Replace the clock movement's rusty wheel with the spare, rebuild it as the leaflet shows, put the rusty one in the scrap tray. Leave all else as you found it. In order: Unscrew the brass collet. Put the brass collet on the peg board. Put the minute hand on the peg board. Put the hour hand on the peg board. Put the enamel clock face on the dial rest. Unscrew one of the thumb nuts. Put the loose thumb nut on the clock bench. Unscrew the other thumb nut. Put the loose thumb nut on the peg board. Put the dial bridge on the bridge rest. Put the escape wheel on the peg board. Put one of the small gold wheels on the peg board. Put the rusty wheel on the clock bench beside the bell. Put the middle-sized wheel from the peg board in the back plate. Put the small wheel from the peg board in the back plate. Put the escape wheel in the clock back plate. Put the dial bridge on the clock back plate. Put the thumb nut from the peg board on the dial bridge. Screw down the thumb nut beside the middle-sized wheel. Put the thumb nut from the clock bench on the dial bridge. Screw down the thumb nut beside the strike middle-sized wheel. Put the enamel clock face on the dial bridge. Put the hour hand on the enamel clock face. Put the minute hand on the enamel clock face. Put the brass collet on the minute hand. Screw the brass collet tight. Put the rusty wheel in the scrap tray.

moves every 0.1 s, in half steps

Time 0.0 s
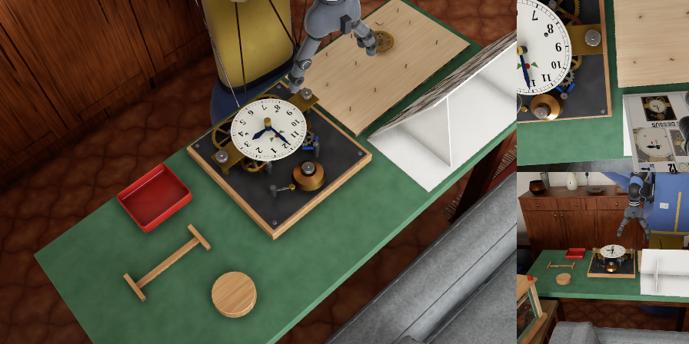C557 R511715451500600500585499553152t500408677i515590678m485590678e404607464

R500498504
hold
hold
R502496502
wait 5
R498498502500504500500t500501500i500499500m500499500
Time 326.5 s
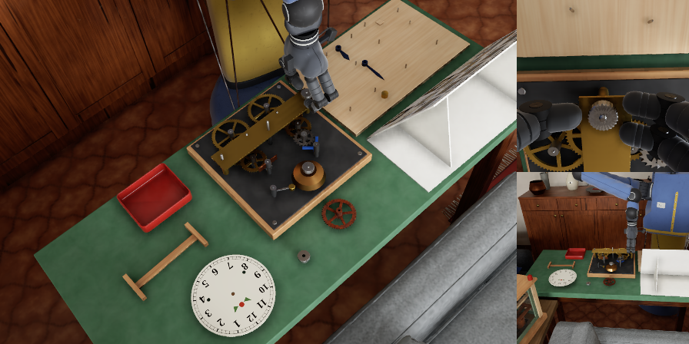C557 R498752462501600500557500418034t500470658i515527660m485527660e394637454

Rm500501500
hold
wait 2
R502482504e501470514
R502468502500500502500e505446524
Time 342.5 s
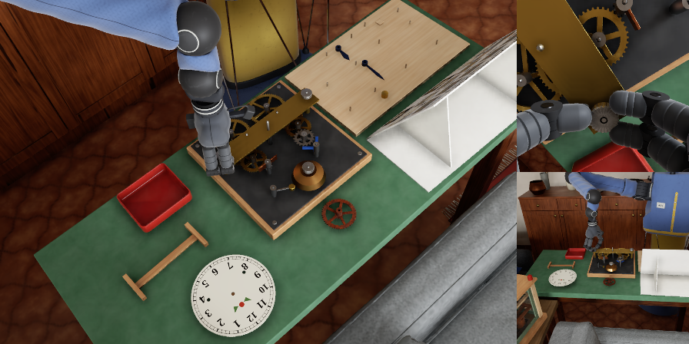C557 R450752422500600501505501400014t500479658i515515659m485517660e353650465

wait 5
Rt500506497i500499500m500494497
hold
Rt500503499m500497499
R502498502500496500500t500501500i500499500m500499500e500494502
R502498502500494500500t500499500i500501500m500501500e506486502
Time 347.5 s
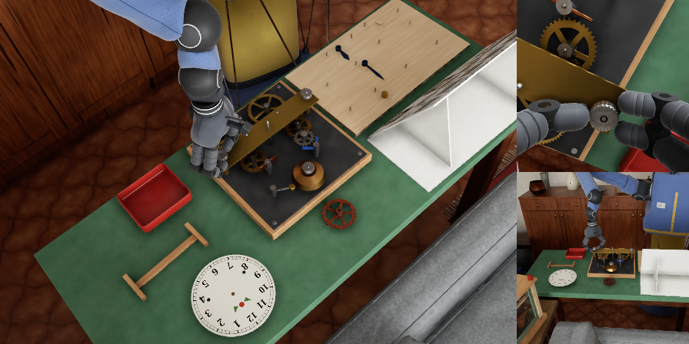C557 R450752422500600501454501411021t500477659i515521660m485521660e362625472

R502498502500506500500t500504500i500495500m500495500
R502498502498506500500t500498500i500495500m500495500
R500498502498506500500m500495500
R500496502500506500500i500495500m500500499
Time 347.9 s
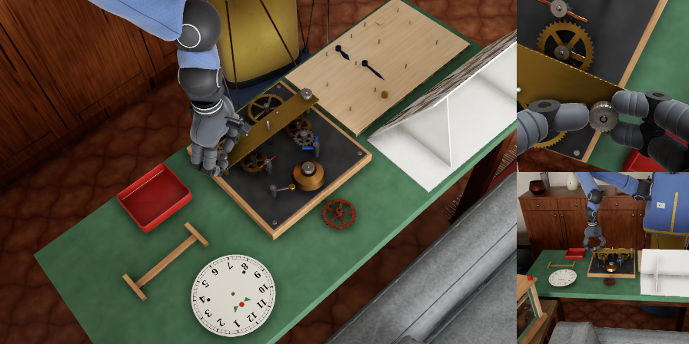C557 R450752422500600500450500413018t500477659i515517660m485517661e362626472

R502496502500512500500t500502499i500500499m500499499
R502498504500544500500t500505498i500499499m500498498
R500498504500578500500i500499498m500496498
R502496502500592500500t500504498i500497499e492520494
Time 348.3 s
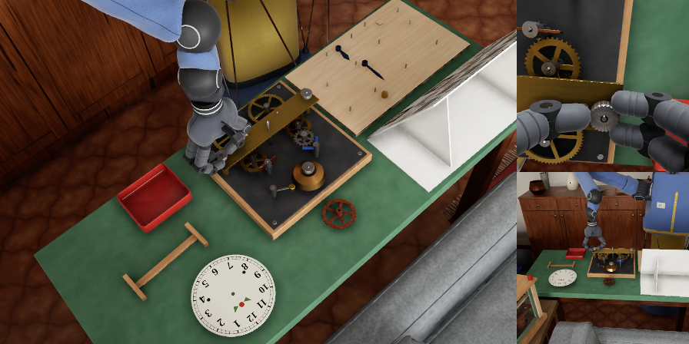C557 R450752422500600500424500435016t500478658i515516660m485517660e360629471

R502496502500594500500t500504498m500496498
R502496502500594502500t500505498i500497499e494518492
R502496502500596502500
R502496502500596500500t500506498i500496498m500495499e492518494
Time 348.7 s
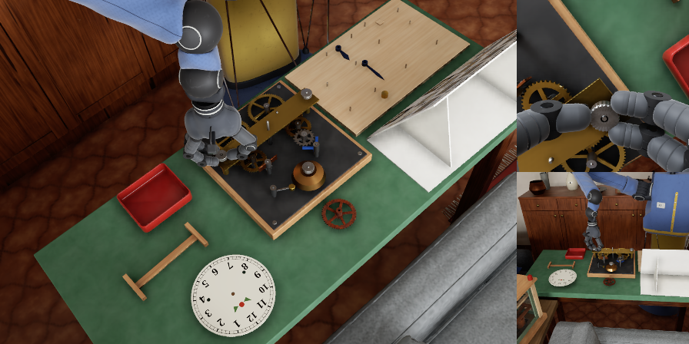C557 R450752422500600500401500511015t500479658i515516660m485516659e359632470

R500496504498596500500i500495498
R500496504498596500500t500505498
R502498504500594500500e496518494
R502496504500594500500
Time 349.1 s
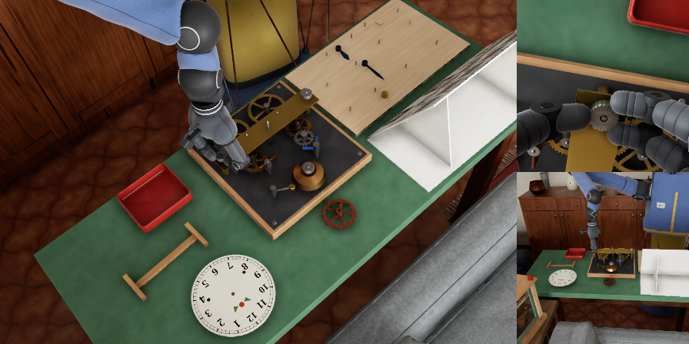C557 R450752422500600500434500575014t500478659i515516660m485515660e358635469

R502496504500596500500e498518494
R502498504500596500500
R502496504500594502500e496516494
R502496504500594502500
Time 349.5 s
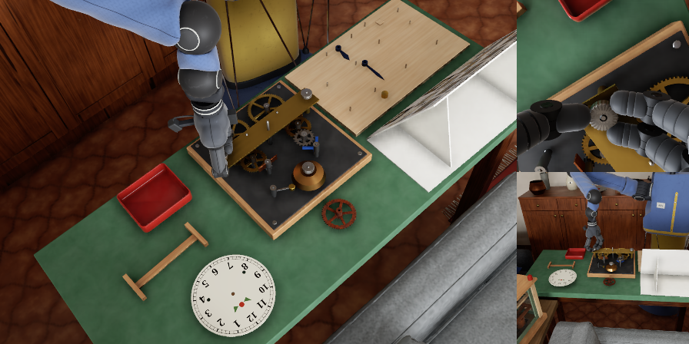C557 R450752421500600500492500600014t500478659i515515660m485515660e357638468

R502498504500596500500e496514496
R502498504500596500500
R502496504500594500500
R504498504500594502500e498514494
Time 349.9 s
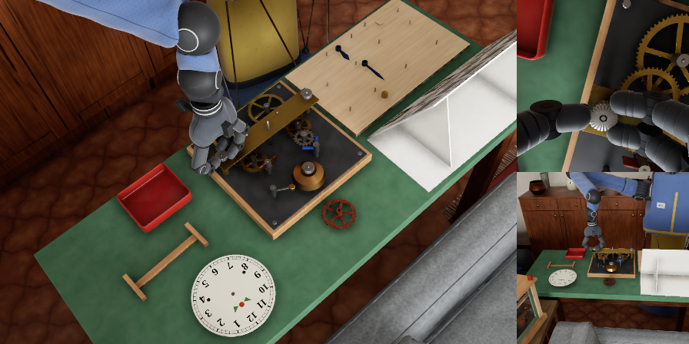C557 R450752421500600500568499574014t500478659i515515660m485515660e355642468

R504496504500596502500
R504496504500596500500e498514496
R504498504498594500500
R504496504498594500500e498514496
